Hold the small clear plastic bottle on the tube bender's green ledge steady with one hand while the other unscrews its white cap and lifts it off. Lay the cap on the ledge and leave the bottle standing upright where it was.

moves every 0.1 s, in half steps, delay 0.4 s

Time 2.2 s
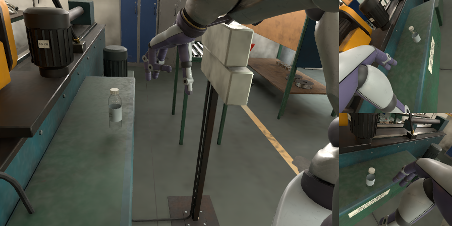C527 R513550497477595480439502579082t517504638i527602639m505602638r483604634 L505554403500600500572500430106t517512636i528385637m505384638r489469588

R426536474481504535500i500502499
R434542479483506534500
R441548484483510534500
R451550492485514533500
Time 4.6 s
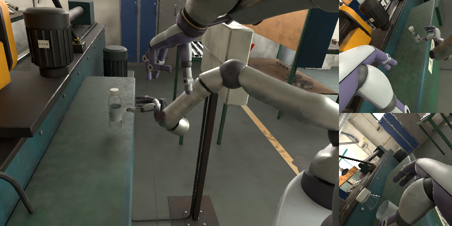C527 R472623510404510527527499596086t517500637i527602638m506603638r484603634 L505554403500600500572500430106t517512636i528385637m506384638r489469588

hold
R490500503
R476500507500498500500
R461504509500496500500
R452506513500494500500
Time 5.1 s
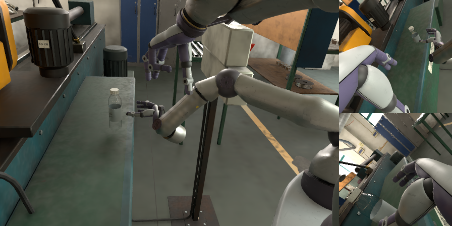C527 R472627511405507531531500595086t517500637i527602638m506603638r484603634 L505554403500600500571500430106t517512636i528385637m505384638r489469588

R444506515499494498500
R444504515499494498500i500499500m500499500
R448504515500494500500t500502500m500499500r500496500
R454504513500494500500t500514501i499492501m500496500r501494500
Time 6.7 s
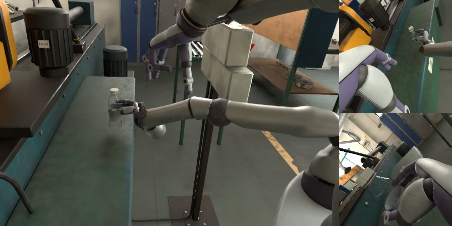C527 R449629517403507523523500597057t517516637i526589638m505592637r485592634 L505554403500600500571500430106t517512636i528385637m505384638r489469588

Rm500495500r500495500
Rt501518497i499490498m500496499r500498499
Rt503541489i498478496m500491498r500495499
Rt505557477i497468491m500486495r501492498
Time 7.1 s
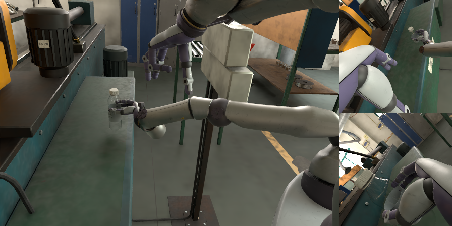C527 R449629517403507523523500597054t517516637i526586638m505587638r485587634 L505554403500600500571500430106t517512636i528385637m506384638r489469588

Rt505554478m500484495r501492499
Rt505554478i497466490m500482495
hold
hold
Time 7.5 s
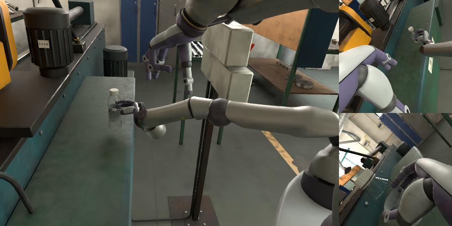C527 R449629517403507523523500597050t517518636i526584637m506585638r485585634 L505554403500600500571500430106t517512636i528385637m506384638r489469588

L498500501
R500494500 L493504504499502498500t500494501i499506501m500506500
R499488498 L486508508496502498500t500489501i499511501m500512500
R500484493500498500500 L477514516495504499500t500488501i499512500m500512500
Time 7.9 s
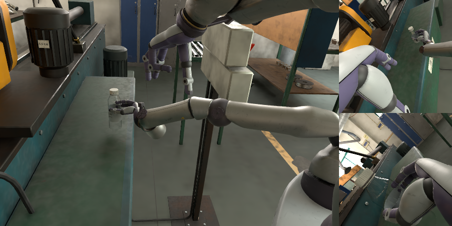C527 R449629517403507523523500597049t517519637i525584638m505584638r485584634 L505554403500600500571500430106t517512636i528385637m505384638r489469588

R501484483500494500500 L468518521495506496500t500488500i499510500m500512500
R504482467500490500500 L460526527494508494500t500489500i499510500m500512500
R506484452500486500500 L453528531494510494500t500489500i499511500m500512500
R508488432500480500500 L451530534494510494500t500489500i499510500m500511500
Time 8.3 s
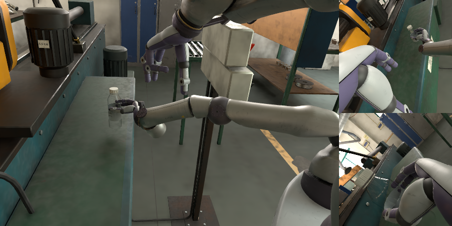C527 R449628517403507523523500597049t517519637i525584638m506584638r485584634 L503555404501600498571498429094t517504637i528394638m506393638r489469588

R508494416500474500500 L450530533497512495500t500496500i499508500m500505500
R509498406500470500500 L453530531498512497500t500497500m500504500
R510500401500470500500 L453528531501512497500t500502500i500500499m500501500
R512500397498468501500 L451530532501512497500t500491499i500504499m500506499r500501498
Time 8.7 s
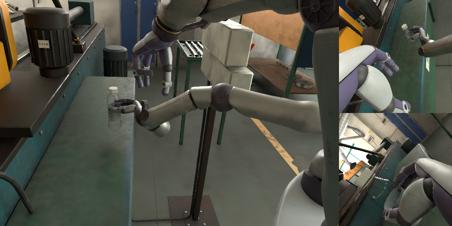C527 R450624508401507514514500599049t517519637i525584638m505584638r485584634 L494560410505600493565491425067t517490637i526407638m505408638r489469588

R509500394500468500500 L451530532503514498500t500499500i500501500m500501500r500501500
R509500394500468500500 L451530532504514500500t500494499i500504500m500503499r500500499
R509502399501468502500 L452528529504514500500t500501500i500499500m500498500r500500501
R508504402501468502500 L453532531505514501500
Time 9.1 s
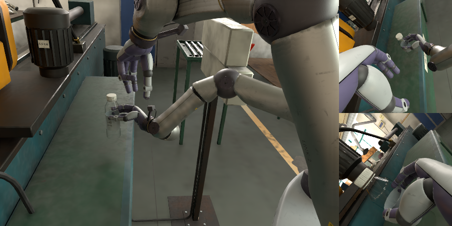C527 R453624486401508493493500600049t517519637i525584638m506584638r485584634 L484567417508599491558488419058t517487637i526412638m506412638r489469588

R508508409500472500500 L453532531508514502500
R506510424500476500500 L455530530508514502500
R505512439500480500500 L455532530509516504500
R503514458500486500500 L457532529510516505500
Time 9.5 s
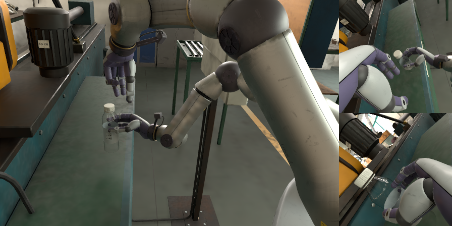C527 R455624463405507470470500595049t517519637i525584638m505584638r485584634 L473573424508599493548490413051t517482636i526415638m506414637r489470588

R501514471500490500500 L454534528511516507500
R501514483 L455536530511516507500
R500514493 L458538528511514507500
R499514498500498500500 L467538522510514508500
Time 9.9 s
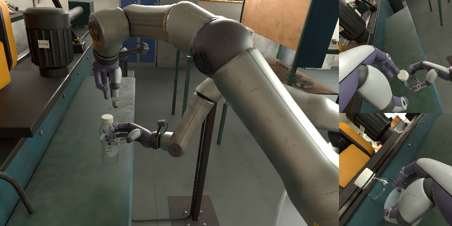C527 R457626446411508455455500589049t517519637i525584638m506584638r485584634 L463580431506600498538496408053t517483637i526413638m505413637r489470588

R500514500 L475532517509512506500
R500514500 L486528511505510504500
R500516500t503555477r500492499 L493526504503508501500
R502516499499500498500 L498516501
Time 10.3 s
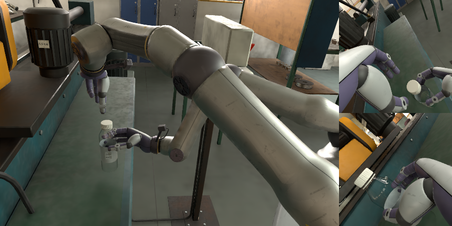C527 R457629443412508452452500588049t517519637i525584638m506584638r485584634 L453588437501600506527506404053t517483637i526413638m505413637r489470588

hold
L501500502501500502500
hold
hold
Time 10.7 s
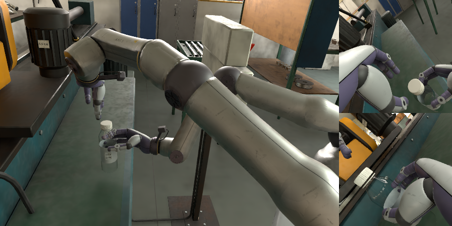C527 R457629443413506452452499588049t519519637i525584638m505584638r485584634 L451594440499600509519509402053t517483637i526413638m506413637r489470588

L508512505498502497500
L516524507495504496500
L522536510494504494500
Rt501554477 L521540511495504491500
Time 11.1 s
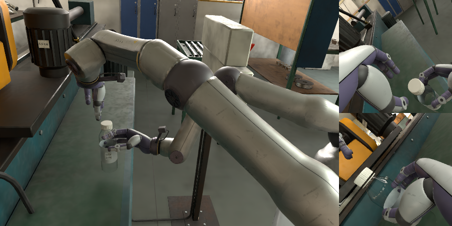C527 R457629443413506452452499588049t519519637i525584638m506584638r485584634 L451594440498600510519510402053t517483637i526413638m506413637r489470588

L514542508496504493500
L507536503495502496500t500498500i500502500m500502500
L503528501t500495500r500500499
L500520500499500498500t501485498i499507499m500507498r500501496
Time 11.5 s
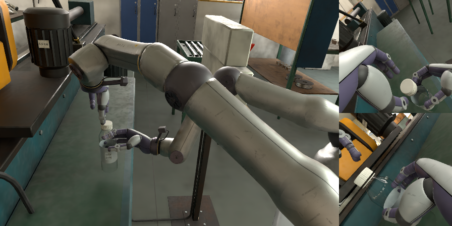C527 R457629443413506452452499588049t519519637i525584638m506584638r485584634 L455600441502600507517506402053t517483637i526413638m506413637r489470588

L498508501499500498500t500497500i500501500m500501500r500499500
Lt500504501m500500501r500499501
Rt500554477 Li500498501
L500502500t500499500i500502500m500502500r500500501
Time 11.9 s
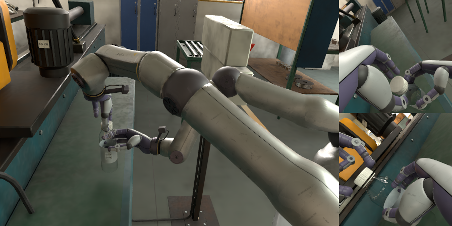C527 R457629443413506452452499588049t519519637i525584638m506584638r485584634 L456607442505600504516503401048t517480637i526415638m505415637r489470588

Lt500494500i500505500m500505500
Lm500505500
Lt500495500i500504500m500505500
Lt499496500i500504500m500505500
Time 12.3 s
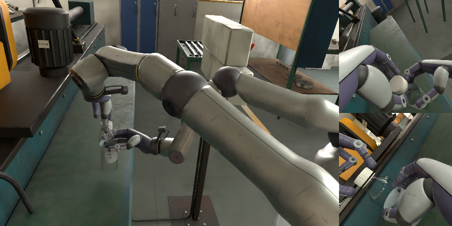C527 R457629443413506452452499588049t519519637i525584638m506584638r485584634 L456608442506600503516502401047t517480637i525416638m505416638r489469588

Lt499496500i500504500m500501500
Lt500496500i500499500m500499500
Lt501491498i500504499m500505498r500500499
Rt499554477 Lt503473491i499515496m500516494r500501495
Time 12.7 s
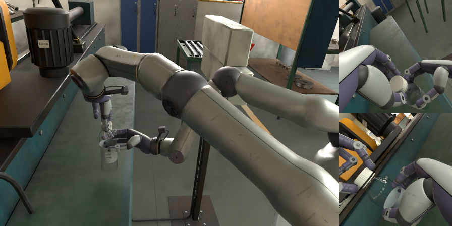C527 R457629443413506452452499588049t518519637i525584638m506584638r485584634 L456608442506600503516502401035t517473637i525421638m506422638r489469588

Lt504464485i498521494m500522491
Lr500501495
Lt503465485i498521494m500521492r500501495
Lr500501495
Lt504462483i498522493m500522491r500501495
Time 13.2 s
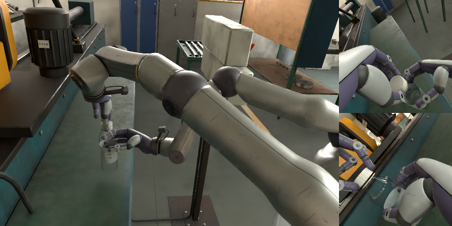C527 R457629443413506452452499588049t518519637i525584638m505584638r485584634 L456608442506600503516502401029t517469637i525423638m505423638r489469587

Lr500501495
Lr500501495
Lr500500495
L500500500500498500500r500500495
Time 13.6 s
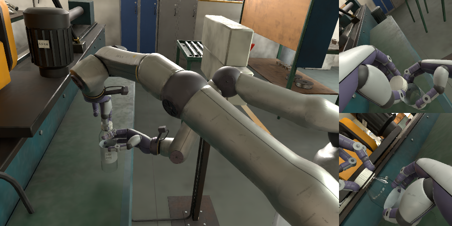C527 R457629443413506452452500588049t518519637i525584638m505584638r485584634 L456608442506600503516502401028t517469636i525424638m506424638r489471580

L500500500500490500500
L500500500500478500500t504460482i498523493m500523490
L499500498500470500500t506455478i498525491m500525488
L499500498500466500500t508451474i498527490m500528486
